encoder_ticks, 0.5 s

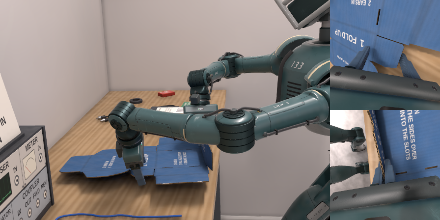R joints 76 49 -81 119 -89 72 -24, 387 -96 46, -1 40 -92, 100 3 1, 3. L joints 83 30 -82 63 -72 84 -149, 565 139 55, -13 -43 -89, -4 90 -43, 71. Torso joints 296. Base. Camera 426 1420 595, 5 -96 -28, -100 -4 -5
2918,2609,1128,3403,1034,2863,1771,3,2988,2394,1117,2759,1232,3006,352,71,296,0,0,2048

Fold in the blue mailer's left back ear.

2941,2545,1092,3389,984,2924,1836,0,3025,2310,1090,2736,1197,3025,429,71,296,0,0,2048
